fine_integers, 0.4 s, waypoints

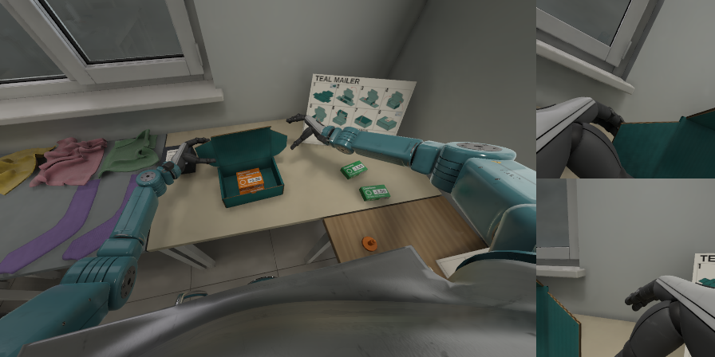R 630 -226 161, 32 70 -64, 93 -13 33, 96, tips 15 -12 123, 21 104 125, 4 106 126. L 622 100 145, 20 -93 -32, -98 -17 -12, 80, tips 15 1 125, 21 -94 126, 4 -95 125. Base. Head -13 56. Camera 115 -16 644, 55 -12 -83, -22 -98 0
63006,-22565,16053,-18342,-18599,-11527,9600,1546,-1234,12296,2134,10436,12470,438,10634,12557,62208,9979,14464,15593,-14384,12387,7989,1522,54,12456,2099,-9419,12552,406,-9451,12517,0,0,0,-2200,9706

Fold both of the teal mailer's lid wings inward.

63249,-21131,14156,-16179,-16249,-11548,9600,1555,-1244,12328,2140,10513,12469,442,10633,12561,62154,9968,14429,15609,-14357,12363,7978,1540,59,12453,2103,-9440,12530,410,-9469,12518,8,-2,-1,-2206,9707
